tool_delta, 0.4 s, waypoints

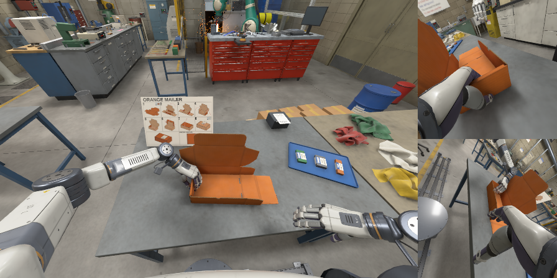R 349 537 113, -13 99 5, -92 -14 37, 96, tips 15 -12 123, 21 106 124, 4 106 125, -13 107 121, -28 103 103. L -78 639 310, 13 93 -34, -98 18 12, 4, tips 15 -39 123, 20 -58 126, 5 -57 124, -12 -58 120, -28 -55 109. Base. Head -2 45. Camera 1460, 0 70 71, 100 0 0

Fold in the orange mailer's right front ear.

R499500500t500500501i500500500m500500500r500501500l500501499 L499501503498504503497t500478490i500518493m500506497r500500500l501500500 B501488517
